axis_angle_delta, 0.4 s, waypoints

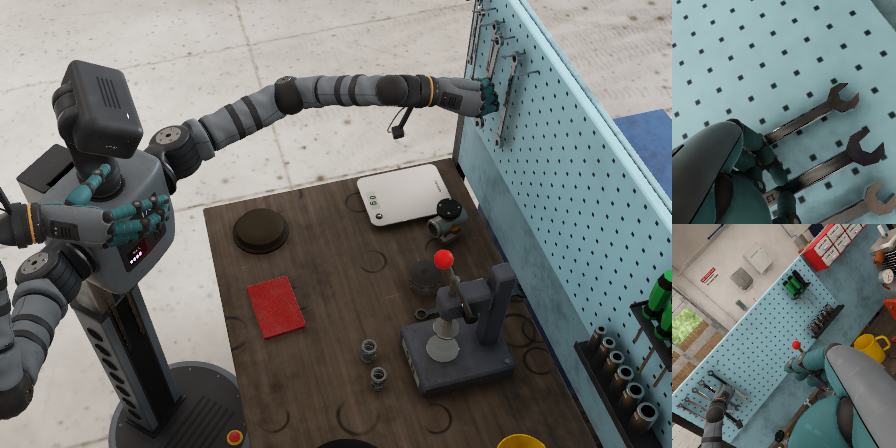R 259 -93 637, 6 98 -18, 100 -7 -4, 96, tips 15 -12 123, 21 106 124, 4 106 125, -13 107 122, -28 104 102. L 574 595 440, 23 95 -21, -97 24 2, 1, tips 18 -34 107, 19 -56 108, 7 -45 63, -10 -43 56, -22 -41 51. Camera 921 -593 1481, -33 54 -77, 86 50 -2

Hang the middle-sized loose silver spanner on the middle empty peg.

right position: 0.0 0.0 0.0; rotation: 0.55 -0.83 -0.10 0.1
left position: 0.0 0.0 -0.1; rotation: -0.72 -0.15 0.68 0.4; gripper: 0.0; thumb: 0.0 -0.6 -0.4; index: 0.0 0.4 -0.2; middle: 0.0 0.0 0.1; ring: 0.0 0.0 0.0; little: 0.1 0.0 0.1
